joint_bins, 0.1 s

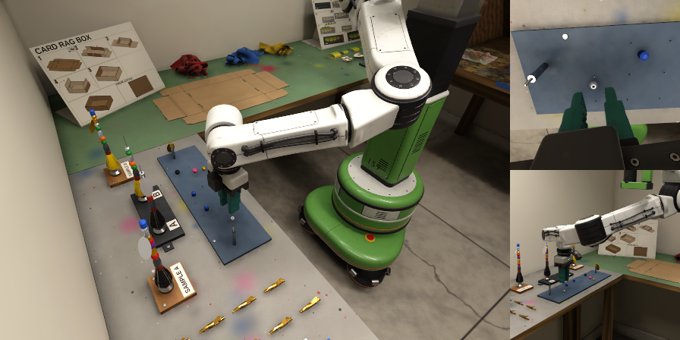R joints -61 73 101 87 -73 -79 -37, 799 108 893, 0 0 -100, 13 -99 0, 25. Torso joints 508. Base. Camera 1029 573 1447, -42 -63 -65, -84 55 0

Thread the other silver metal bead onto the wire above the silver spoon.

128 126 130 126 129 130 137 67 128 128 128 128
